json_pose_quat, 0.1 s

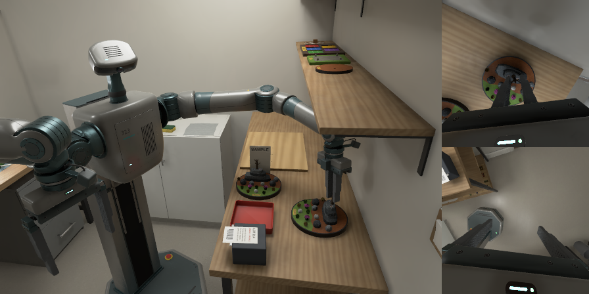R 433 -444 321, 0 0 -100, 0 -100 0, 128. L 792 300 104, 11 -8 -99, 79 -60 13, 26. Base. Camera 975 -660 780, -52 73 -44, 83 55 -6
{"right": {"position": [0.433, -0.444, 0.321], "rotation": [0.001, -1.000, 0.000, 0.001], "gripper": 0.128}, "left": {"position": [0.792, 0.300, 0.104], "rotation": [0.057, 0.893, 0.446, 0.030], "gripper": 0.026}, "base": [0.000, 0.000, 0.000]}

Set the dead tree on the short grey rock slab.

{"right": {"rotation": [0.001, -1.000, 0.000, 0.000]}, "left": {"position": [0.792, 0.300, 0.105], "rotation": [0.058, 0.893, 0.446, 0.031], "gripper": 0.024}}
